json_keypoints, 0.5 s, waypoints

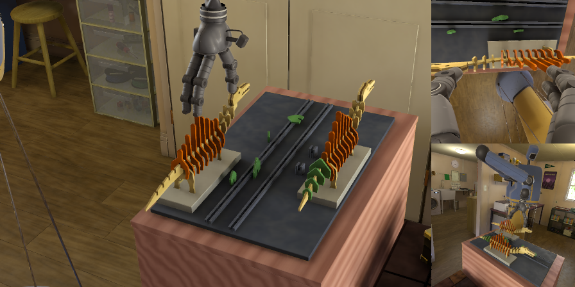R 620 -205 190, -9 -10 -99, -74 -65 13, 146, tips 0 -83 177, 15 85 177, -15 84 178. Base. Camera 284 -1552 927, 20 82 -53, 96 -27 -5
{"arm": {"points": [630.4, -192.7, 309.3, 681.7, -150.8, 179.3, 558.2, -259.3, 201.5], "thumb": [0.0, -83.5, 177.0], "index": [15.2, 85.5, 177.5], "middle": [-15.2, 84.3, 178.2]}, "base": [0.0, 0.0, 0.000]}

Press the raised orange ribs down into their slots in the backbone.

{"arm": {"points": [629.8, -192.7, 299.2, 677.2, -153.6, 170.5, 562.3, -254.6, 189.8], "thumb": [0.0, -87.4, 176.1], "index": [15.2, 72.1, 181.3], "middle": [-15.2, 84.1, 177.8]}}
